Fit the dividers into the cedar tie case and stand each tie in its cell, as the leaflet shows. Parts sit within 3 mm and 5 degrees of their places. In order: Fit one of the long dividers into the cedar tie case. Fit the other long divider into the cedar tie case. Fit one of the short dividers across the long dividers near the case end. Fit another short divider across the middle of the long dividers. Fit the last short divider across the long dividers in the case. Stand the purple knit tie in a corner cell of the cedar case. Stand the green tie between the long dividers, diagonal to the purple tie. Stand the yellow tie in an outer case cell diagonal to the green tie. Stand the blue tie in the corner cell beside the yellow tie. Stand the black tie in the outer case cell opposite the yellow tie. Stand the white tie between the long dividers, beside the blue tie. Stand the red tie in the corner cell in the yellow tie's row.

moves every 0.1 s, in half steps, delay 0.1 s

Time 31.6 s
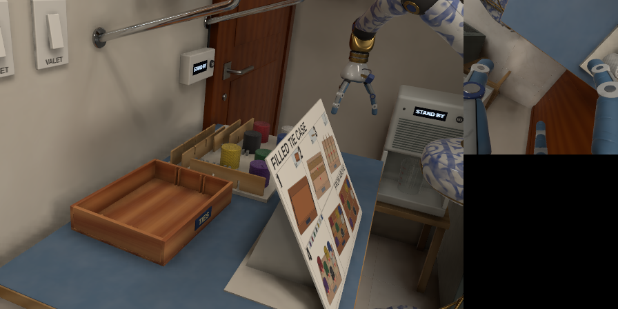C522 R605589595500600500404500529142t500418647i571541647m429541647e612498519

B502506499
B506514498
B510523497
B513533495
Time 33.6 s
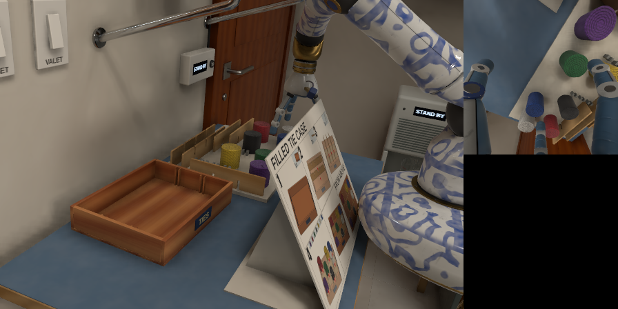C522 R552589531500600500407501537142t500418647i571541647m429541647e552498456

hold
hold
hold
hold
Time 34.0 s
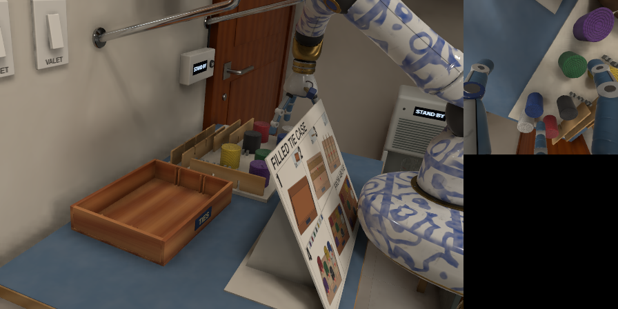C522 R552589532500600500407500537142t500418647i571541647m429541647e552498456

hold
R472506490502500500500t500504500i496498500m504498500
R440512481506500501500t500510500i492495500m509495500
R415520474510500501500t500512500i490494500m510494500
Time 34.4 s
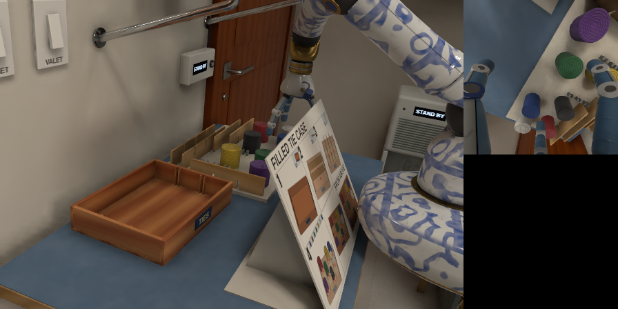C522 R548590530500600501407500537142t500420647i569540647m431540647e551499455

R401526474512498502500t500510500i491495500m509495500e473536455
R396532477510498502500t500507500i491495500m509495500e470546462
R390532484510500501500t500506500i491495500m509495500
R393530500508506499500t500505500i491495500m509495500
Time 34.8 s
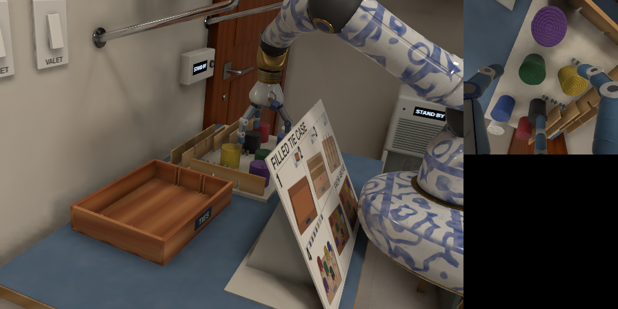C522 R526596525500600509407497537116t500433647i557533647m443533647e546506446

R393526512506510499500t500506500i491495500m509495500
R397516527500512500500t500507500i491495500m509494500e479564552
R403502543494510501500t500508500i491494500m509494500e488564585
R417492555488502504500t500508500i490494500m510494500e505554613
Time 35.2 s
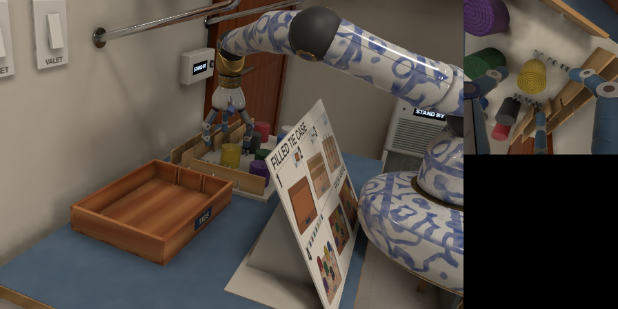C522 R501600530504599509410499544092t500442647i545526647m455526647e540523456

R432486559485494506500t500508500i490494500m510494500e521550630
R455490549487492508500t500508500i490494500m510494500
R473500536491492507500t500508500i489494500m511494500
R487502520t500510500i489494500m511494500
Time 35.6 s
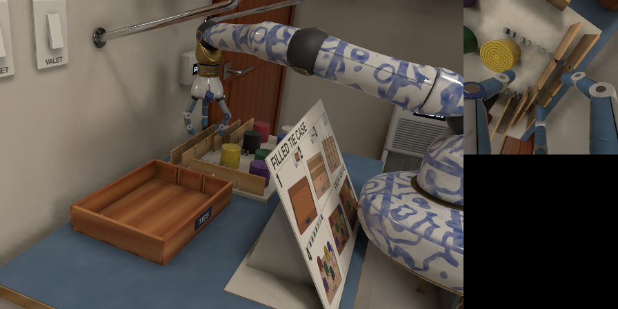C522 R490599539502600501408501540071t500451647i535520647m465520647e544531476

Rt500512500i489494500m511494500
Rt500512500i489493500m512494500
Rt500513499i489494499m511494499
Rt500513499i494497499m506497499
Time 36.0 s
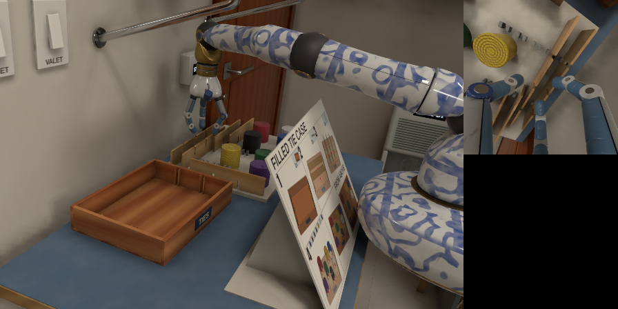C522 R489600540500600500408500539042t500464647i523513647m478513647e546534482

Rt500513500i495497500m504497500
Rt500511500m502499500
Rt500505498i489494496m511494496
Rt500501500i499499500m501499500
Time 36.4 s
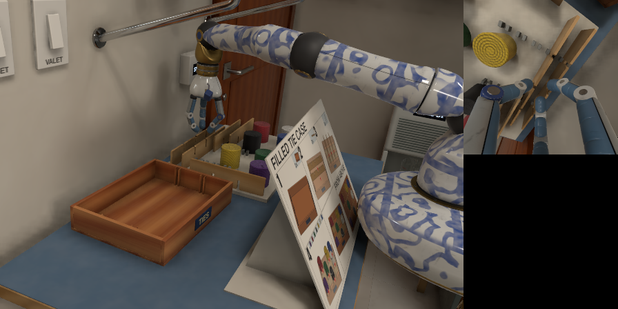C522 R489599541500600500408500539024t500479647i517509647m483510647e546534482

R500512498t500501500i501501500
R497528496502498498500t500502501
R495534497
R498534498m499501500
